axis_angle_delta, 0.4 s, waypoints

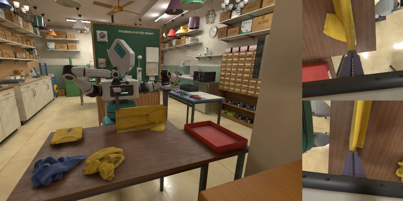R 328 -76 974, 0 0 -100, 100 -4 0, 4. L 343 317 974, 0 1 -100, -100 4 0, 3. Base. Camera 1429 -247 1306, -90 36 -24, 37 93 0

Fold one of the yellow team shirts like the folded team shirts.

right position: 1.2 -0.1 -1.2; rotation: -0.34 0.90 0.26 0.2; gripper: 0.0
left position: 1.2 0.0 -1.3; rotation: 0.22 0.96 0.14 0.1; gripper: 0.0
base: 0.0 0.0 0.0
